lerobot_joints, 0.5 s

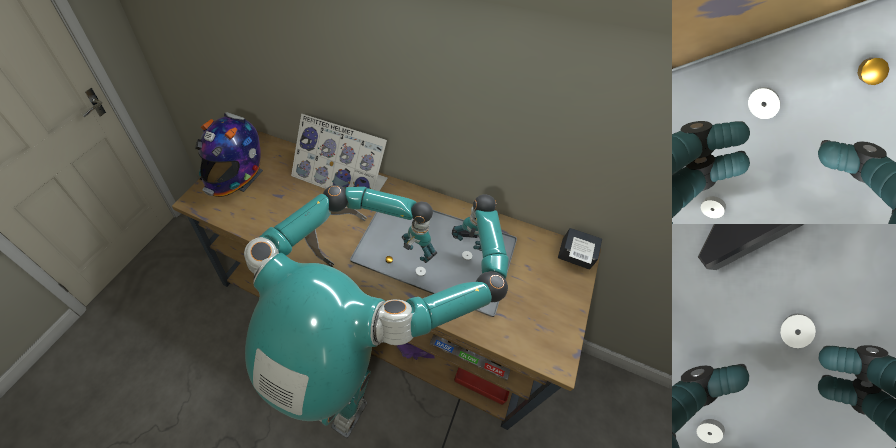R joints 91 65 -52 74 -95 97 -61, 603 -323 889, 1 4 -100, -1 -100 -4, 46, tips 0 -32 130, 12 31 130, -12 31 131. L joints 122 13 -76 68 -83 87 154, 458 -171 905, -1 -5 -100, 30 95 -5, 45, tips 0 32 129, 12 -30 131, -12 -31 131. Torso joints 403. Base. Camera -422 -380 2211, 52 33 -79, 49 -87 -5
{"right_j1.pos": 90.5, "right_j2.pos": 65.1, "right_j3.pos": -51.5, "right_j4.pos": 74.0, "right_j5.pos": -94.7, "right_j6.pos": 96.9, "right_j7.pos": -61.4, "right_grip.pos": 36, "right_thumb_x.pos": 0.0, "right_thumb_y.pos": -32.0, "right_thumb_z.pos": 129.6, "right_index_x.pos": 11.5, "right_index_y.pos": 30.6, "right_index_z.pos": 130.4, "right_middle_x.pos": -11.5, "right_middle_y.pos": 30.6, "right_middle_z.pos": 130.8, "left_j1.pos": 121.7, "left_j2.pos": 12.7, "left_j3.pos": -76.3, "left_j4.pos": 67.9, "left_j5.pos": -83.1, "left_j6.pos": 86.9, "left_j7.pos": 153.5, "left_grip.pos": 36, "left_thumb_x.pos": 0.0, "left_thumb_y.pos": 31.6, "left_thumb_z.pos": 129.3, "left_index_x.pos": 11.5, "left_index_y.pos": -30.3, "left_index_z.pos": 130.9, "left_middle_x.pos": -11.5, "left_middle_y.pos": -30.8, "left_middle_z.pos": 130.8, "t1.pos": 402.8, "forward.pos": 0.0, "left.pos": 0.0, "turn_left.pos": 0.0}

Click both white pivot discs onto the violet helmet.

{"right_j1.pos": 88.1, "right_j2.pos": 64.1, "right_j3.pos": -53.3, "right_j4.pos": 71.9, "right_j5.pos": -97.0, "right_j6.pos": 94.4, "right_j7.pos": -63.9, "right_grip.pos": 36, "right_thumb_x.pos": 0.0, "right_thumb_y.pos": -32.3, "right_thumb_z.pos": 129.9, "right_index_x.pos": 11.5, "right_index_y.pos": 30.7, "right_index_z.pos": 130.3, "right_middle_x.pos": -11.5, "right_middle_y.pos": 30.7, "right_middle_z.pos": 130.7, "left_j1.pos": 120.5, "left_j2.pos": 2.5, "left_j3.pos": -80.0, "left_j4.pos": 56.2, "left_j5.pos": -85.6, "left_j6.pos": 85.3, "left_j7.pos": 150.5, "left_grip.pos": 36, "left_thumb_x.pos": 0.0, "left_thumb_y.pos": 31.5, "left_thumb_z.pos": 129.3, "left_index_x.pos": 11.5, "left_index_y.pos": -30.4, "left_index_z.pos": 130.8, "left_middle_x.pos": -11.5, "left_middle_y.pos": -31.0, "left_middle_z.pos": 131.0, "t1.pos": 402.9, "forward.pos": 0.1, "left.pos": 0.1, "turn_left.pos": 0.0}
